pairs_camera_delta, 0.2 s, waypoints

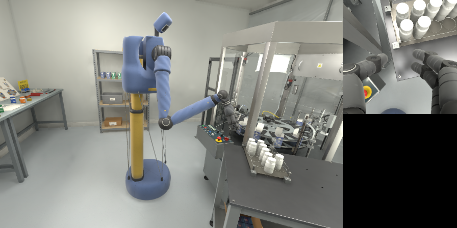R 498 94 1189, 42 91 5, -51 28 -81, 50, tips 0 -37 177, 15 35 178, -15 35 178. Base. Camera 614, 6 -94 -32

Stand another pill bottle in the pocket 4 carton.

position x=+39 y=+18 z=-67 rotation rx=+0.0 ry=+15.9 rz=+7.8 grip=+1 thumb thumb_x=+0 thumb_y=+0 thumb_z=+0 index index_x=+0 index_y=+0 index_z=+0 middle middle_x=+0 middle_y=+0 middle_z=+0 | base forward=+1 left=+0 turn_left=+0.1
